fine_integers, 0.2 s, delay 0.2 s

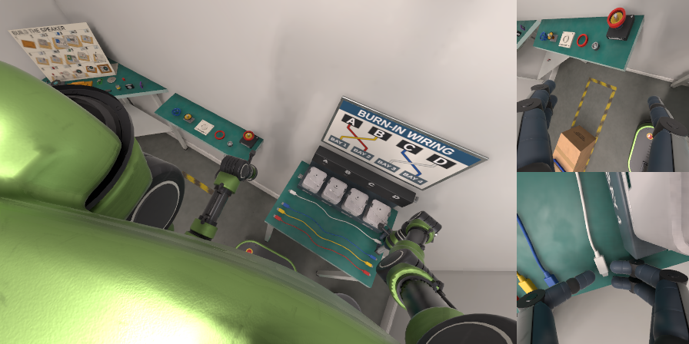R 437 -415 10, 4 2 -100, 94 -33 3, 19, tips 0 -18 130, 12 18 130, -12 18 130. L 416 290 181, 37 51 -77, 19 -86 -48, 126, tips 0 75 145, 12 -74 147, -12 -74 147. Base. Camera 87 27 998, 38 20 -90, 46 -89 0
43720,-41471,1041,25484,18156,681,1897,0,-1844,12959,1152,1762,13036,-1151,1763,13036,41632,29000,18127,-25418,-1147,-5711,12610,0,7518,14543,1151,-7404,14655,-1152,-7405,14655,0,0,0

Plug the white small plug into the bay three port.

42416,-41377,-160,25346,18388,520,1935,0,-1844,12975,1152,1705,12994,-1151,1705,12994,41620,28995,18136,-25422,-1151,-5713,12610,0,7520,14542,1152,-7410,14652,-1151,-7410,14652,2,0,2
